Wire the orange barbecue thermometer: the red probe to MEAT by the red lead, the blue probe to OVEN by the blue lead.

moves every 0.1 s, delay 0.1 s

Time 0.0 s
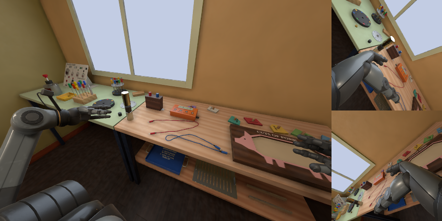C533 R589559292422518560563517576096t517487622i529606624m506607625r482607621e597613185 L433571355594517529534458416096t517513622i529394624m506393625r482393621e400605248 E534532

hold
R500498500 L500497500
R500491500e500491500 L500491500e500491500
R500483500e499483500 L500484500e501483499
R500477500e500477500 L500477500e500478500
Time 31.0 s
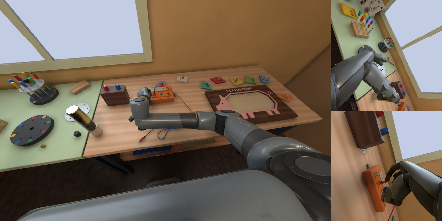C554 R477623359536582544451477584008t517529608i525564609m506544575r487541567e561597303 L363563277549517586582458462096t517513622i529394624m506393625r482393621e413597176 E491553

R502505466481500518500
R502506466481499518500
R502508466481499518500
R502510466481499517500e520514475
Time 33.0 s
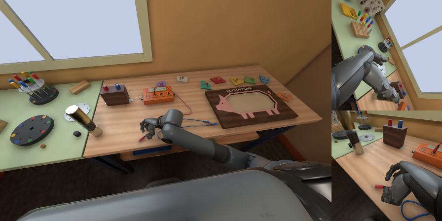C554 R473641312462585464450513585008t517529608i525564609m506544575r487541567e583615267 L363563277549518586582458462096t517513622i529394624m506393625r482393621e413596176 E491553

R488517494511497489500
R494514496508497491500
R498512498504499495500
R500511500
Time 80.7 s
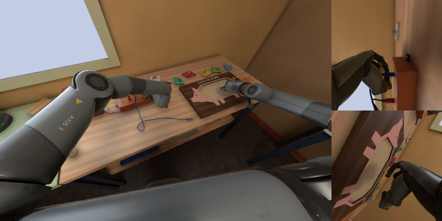C554 R609621389550539577413528541028t517516608i527577609m506544575r487540566e624558265 L462633385418552523492529405001t517467608i525445609m506456568r487460560e450555304 E491553

hold
L500497500t501494498i500505497m500499498r500499498
Lt501493498i500506497r500499499
Lt501492497i500506496r500499499
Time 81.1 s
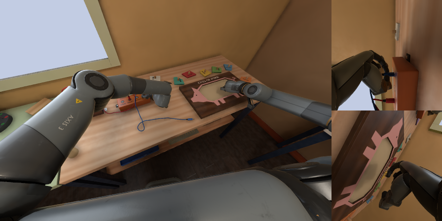C554 R609621389550539577413528541028t517516608i527577609m506544575r487540566e624558265 L462632384418552523492529405001t517468608i525445609m506456565r487459558e450554303 E491553

Li499507496m500500499r500499499
hold
Lt501490495i499509494
L500501500t502484492i499513491m500500501r500500501
L500502500t503483491i499515490
L499506499t503482491i499516490r500499500
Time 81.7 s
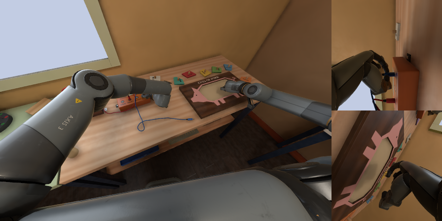C554 R609621389550539577413528541028t517516608i527577609m506544575r487540566e624558265 L462632385418552523492529405001t517467608i525445609m506455563r486457557e450554303 E491553

L499509498t503484492i499514491m500500499
L499511497t504487494i499512492r500500499
L498512497t505486494i499514491
L499512497t506485493i499516489
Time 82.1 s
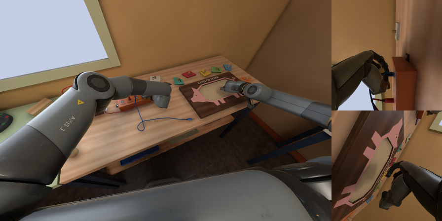C554 R609621389550539577413528541028t517516608i527577609m506544575r487540566e624558266 L461634385417552523492530405000t514465607i525445609m506455563r486457557e450556304 E491553

Lt506484492
R498500502 L498510497
hold
hold
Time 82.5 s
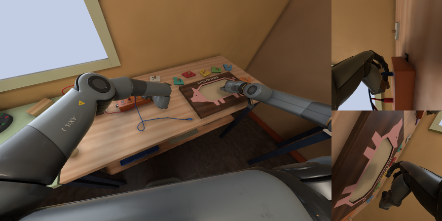C554 R609621389550539577413528542028t517516608i527577609m506544575r487540566e624557266 L461634385418552523492531405000t513464606i525444609m506455563r486457556e450556304 E491553

L499505499
L500502500
L500500500
L500498501
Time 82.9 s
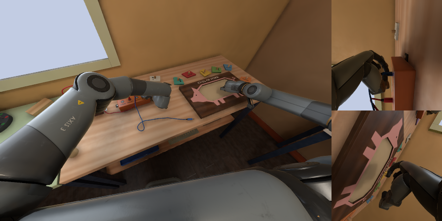C554 R608621389550539577413528541028t517516608i527577609m506544575r487540566e624557266 L461634385418552523493530405000t513464606i525444609m506455563r486457556e450556304 E491553

R501500499 L500498501
R501500499
hold
L500499500
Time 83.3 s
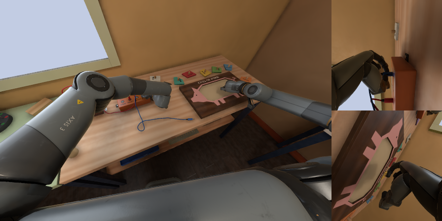C554 R609620388550539577413528541028t517516608i527577609m506544575r487540566e624557265 L462634385418552523492529405000t514464607i525444609m506455563r486457556e451555303 E491553

Lt506484492
Lt505489495i499511492m500500503r500501502
L500500500t504499499i500500497m500500506r500502506
Lt503506500i501493499m500501510r500501507
Lt503507501i501491500r500500507
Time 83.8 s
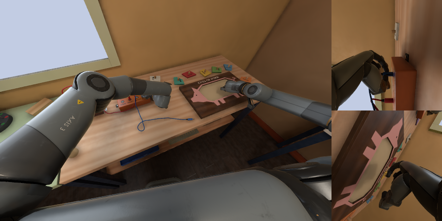C554 R609621389550539577413528541028t517516608i527577609m506544575r487540566e624558265 L462633385418552523492530405000t515465607i525443608m506456568r487459560e451555303 E491553

Lt503507501i501492501m500500505r500501505
Lt501503501i500497501
hold
Lt499499500i500501500m500500501r500500501
hold
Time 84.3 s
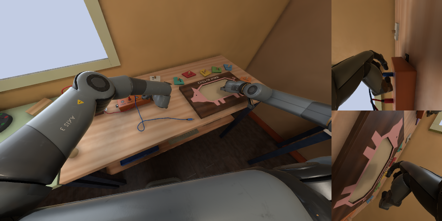C554 R609621388550539577413528541028t517516608i527577609m506544575r487540566e624558265 L462634385418552523492529405010t518472608i526435609m506456574r487460566e451555303 E491553

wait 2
R499500501 L500499500
L505496498
L511491496
R501499499 L521488491
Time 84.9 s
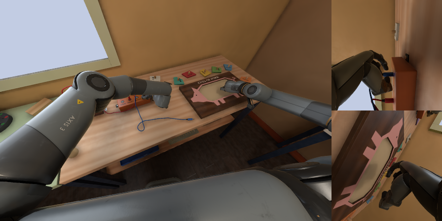C554 R609621389550539577413528541028t517516608i527577609m506544575r487540566e624557265 L462633384418552523492529405009t517471608i526436609m506456575r487460567e451555303 E491553

L529486485500500499500
R500500499 L532487481499499494500
L531489480498499488500e496488501
L529493480498498481500
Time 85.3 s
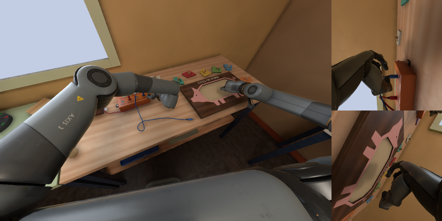C554 R609621389550539577413528541028t517516608i527577609m506544575r487540566e624558265 L473628378420555522494529405009t517471608i526436609m506456575r487460567e454550303 E491553

L527495479498498477500
L527496479497498476500
L528497478497498475500
L528499478497498475500
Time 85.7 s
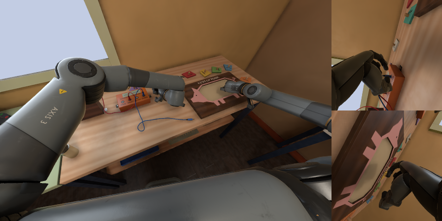C554 R609621389550539577413528541028t517516608i527577609m506544575r487540566e624558265 L487627369440578518505526404009t517471608i526436609m506456575r487460567e448546304 E491553

L526500478497498476500
L525502478497498476500
L525504477497497475500e479510499
L526505477497498475500e479512498
